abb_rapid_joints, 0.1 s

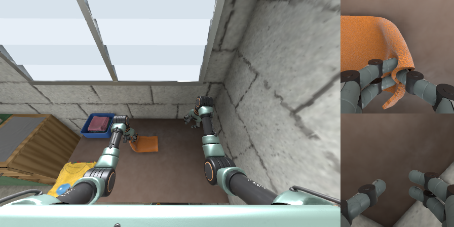R joints 27 -8 79 2 -99 -41, 578 -137 208, 10 17 -98, 70 69 19, 29, tips 0 -24 146, 12 23 147, -12 23 147. L joints 19 6 69 6 -88 -92, 522 286 87, 0 0 -100, 0 100 0, 0, tips 0 6 142, 12 -6 144, -12 -8 145. Torso joints 941. Base. Head 0 50. Camera 132 1 858, 64 0 -77, 0 -100 0
T_ROB_R: MoveAbsJ [26.8,-8.4,79.0,2.0,-99.5,-41.3], vmax, fine, tool0;
T_ROB_R: g_MoveTo 29.5;
T_ROB_R: Set_thumb [0.0,-23.7,145.6];
T_ROB_R: Set_index [11.5,22.9,146.8];
T_ROB_R: Set_middle [-11.5,22.7,146.5];
T_ROB_L: MoveAbsJ [19.4,6.0,69.2,5.7,-88.4,-92.2], vmax, fine, tool0;
T_ROB_L: g_MoveTo 0.0;
T_ROB_L: Set_thumb [0.0,6.1,141.6];
T_ROB_L: Set_index [11.5,-6.4,144.2];
T_ROB_L: Set_middle [-11.5,-7.7,144.7];
Set_torso [940.7];
Set_base [0.0,0.0,0.0];
Set_head [0.1,50.1];

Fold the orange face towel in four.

T_ROB_R: MoveAbsJ [26.8,-8.5,79.0,2.0,-99.4,-41.3], vmax, fine, tool0;
T_ROB_R: g_MoveTo 29.6;
T_ROB_R: Set_thumb [0.0,-23.8,145.5];
T_ROB_R: Set_index [11.5,23.0,146.7];
T_ROB_R: Set_middle [-11.5,23.3,146.5];
T_ROB_L: MoveAbsJ [20.1,8.7,65.8,10.6,-86.1,-93.8], vmax, fine, tool0;
T_ROB_L: Set_thumb [0.0,-15.6,127.8];
T_ROB_L: Set_index [11.5,11.3,135.2];
T_ROB_L: Set_middle [-11.5,11.8,134.7];
Set_base [0.1,0.1,0.0];
Set_head [0.0,50.0];
